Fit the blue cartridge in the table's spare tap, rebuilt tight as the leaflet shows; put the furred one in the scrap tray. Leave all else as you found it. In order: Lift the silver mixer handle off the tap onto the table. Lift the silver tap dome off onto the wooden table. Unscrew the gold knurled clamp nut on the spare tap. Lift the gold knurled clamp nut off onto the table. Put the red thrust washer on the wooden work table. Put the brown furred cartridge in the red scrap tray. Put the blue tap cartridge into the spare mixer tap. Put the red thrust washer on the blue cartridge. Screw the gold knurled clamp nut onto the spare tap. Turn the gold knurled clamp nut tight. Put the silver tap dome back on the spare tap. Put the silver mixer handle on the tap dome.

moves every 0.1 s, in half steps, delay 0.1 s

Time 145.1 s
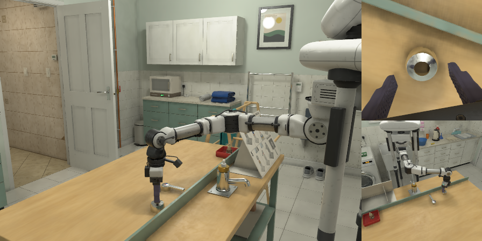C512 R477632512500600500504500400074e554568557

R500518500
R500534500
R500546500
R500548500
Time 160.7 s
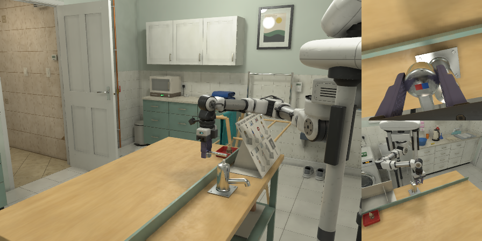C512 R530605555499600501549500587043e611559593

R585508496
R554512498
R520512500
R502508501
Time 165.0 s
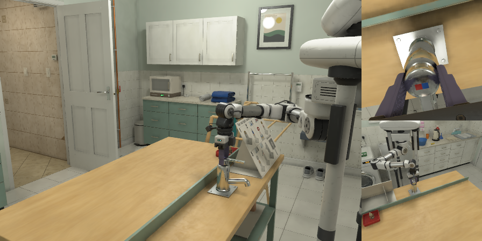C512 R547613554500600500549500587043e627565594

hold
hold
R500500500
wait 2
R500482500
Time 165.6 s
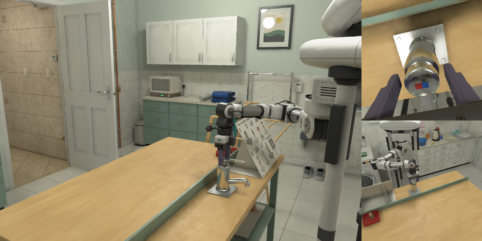C512 R547613554500600500549500587062e627565594

R500462500500500500540
R500434500500500500540e500448500
R499414502500500500540e501422498
R499404502500500500540e498424495
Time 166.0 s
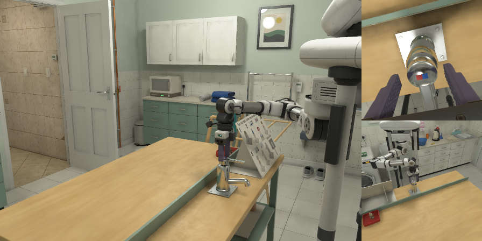C512 R547606554500600500549500587066e627560594

R499408502500500500530e501422492
R502436501e508428488
R500456500e507446490
R500478500
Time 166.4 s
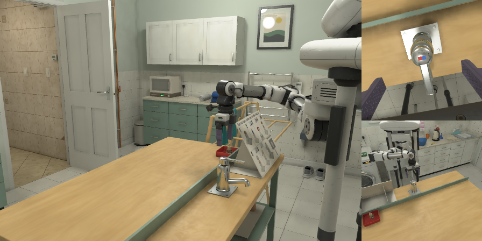C512 R547588554500600500549500587110e628544592

hold
hold
hold
hold
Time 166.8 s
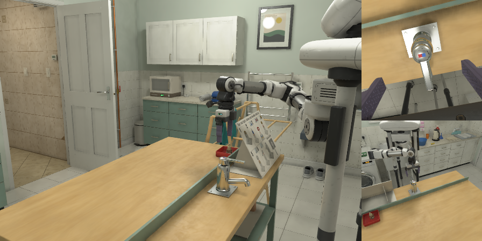C512 R547586554500600500549500587110e628541592

hold
hold
hold
hold
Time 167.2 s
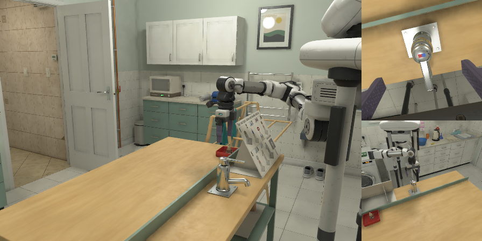C512 R547586554500600500549500587110e628541592

hold
hold
hold
hold
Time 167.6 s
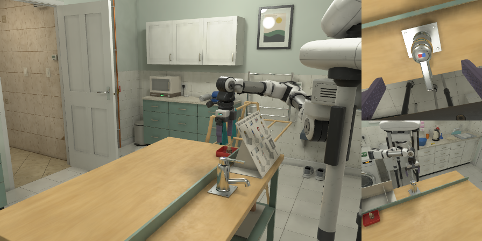C512 R547586554500600500549500587110e628541592

done
